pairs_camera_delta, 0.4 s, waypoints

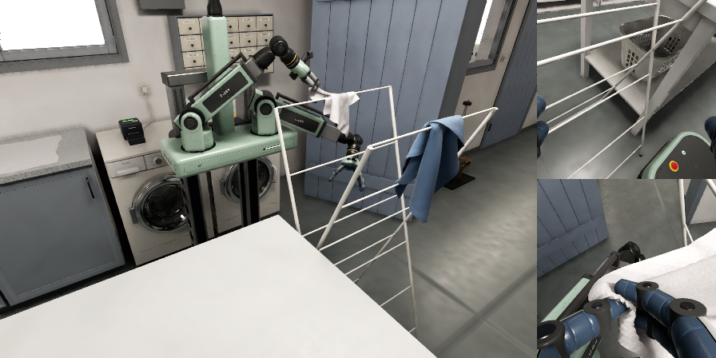R 198 -393 1289, 65 44 61, 45 43 -79, 0, tips 0 -8 143, 12 -2 146, -12 3 143. L 368 21 1422, -29 86 -42, -96 -26 11, 126, tips 0 75 145, 12 -74 147, -12 -74 147. Camera 1583, -2 -88 -48

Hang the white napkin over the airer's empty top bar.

R: position x=+23 y=+72 z=-2 rotation rx=-2.8 ry=+4.1 rz=+9.8 thumb thumb_x=+0 thumb_y=+17 thumb_z=-10 index index_x=+0 index_y=-18 index_z=-10 middle middle_x=+0 middle_y=-9 middle_z=-5 | L: position x=+0 y=+0 z=+0
